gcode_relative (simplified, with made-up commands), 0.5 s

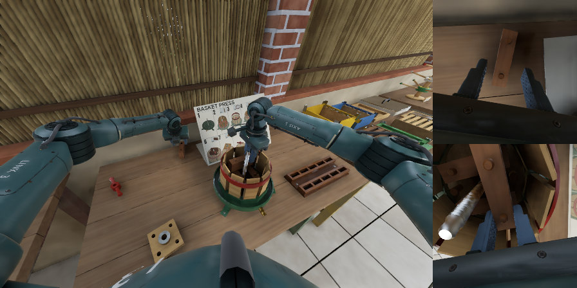R 534 -85 158, -1 1 -100, 87 49 0, 25. L 673 252 94, 41 10 -91, 23 -97 0, 50. Base. Camera 114 8 570, 76 7 -64, 9 -100 0

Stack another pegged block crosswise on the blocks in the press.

T1 G91 G1 X0.1 Y0.0 Z-4.5 A0.0 B0.0 C0.0 S0.5
